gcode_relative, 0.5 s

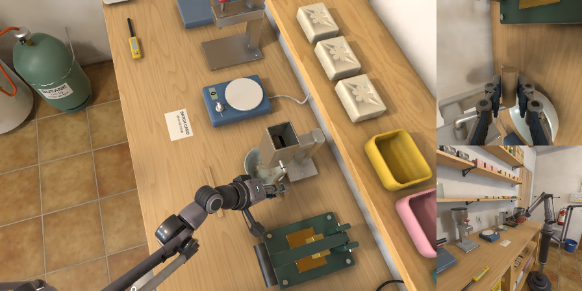R 494 -228 96, 57 -57 -59, -42 42 -81, 21. Camera 240 -177 867, 35 18 -92, 48 -88 1

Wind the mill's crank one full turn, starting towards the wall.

G91 G1 X9.4 Y-9.9 Z-1.1 A0.0 B0.0 C0.0 S16.8
